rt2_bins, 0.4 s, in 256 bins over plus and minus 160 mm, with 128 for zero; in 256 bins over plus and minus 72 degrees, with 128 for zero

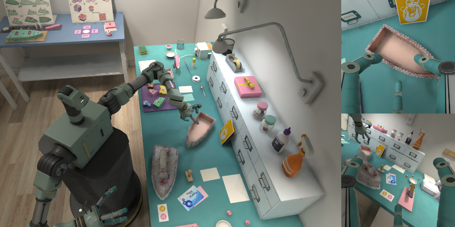R 400 -216 275, 57 82 -7, 81 -58 -12, 142, tips 0 -82 147, 71 41 147, -71 41 147. L 464 476 160, 40 36 -84, 77 -62 11, 71, tips 0 44 146, 38 -22 147, -38 -21 146. Base. Camera 717 -453 1304, -27 59 -76, 90 44 3

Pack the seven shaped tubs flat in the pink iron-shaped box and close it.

0 128 128 128 128 128 128 0 128 128 128 128 128 128 128 128 128 135 166 125 138 132 115 127 128 128 128 128 128 128 128 128 128 128 128 128
